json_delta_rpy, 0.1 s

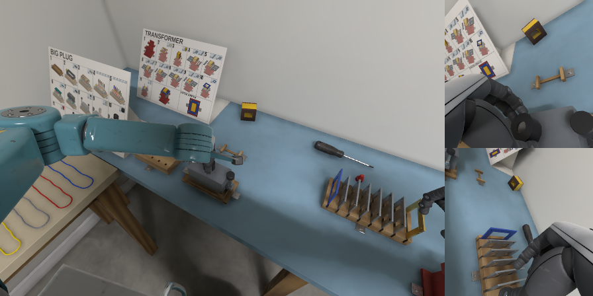R 380 -337 192, 1 0 -100, 87 50 1, 18, tips 15 24 124, 15 70 125, 7 43 74. L 461 153 105, 0 -1 -100, -96 -28 0, 35, tips 15 -22 124, 24 -72 125, 6 -72 125. Base. Head 15 48. Camera 121 20 576, 65 17 -74, 26 -97 0

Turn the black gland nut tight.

{"left": {"grip": 0.31}}
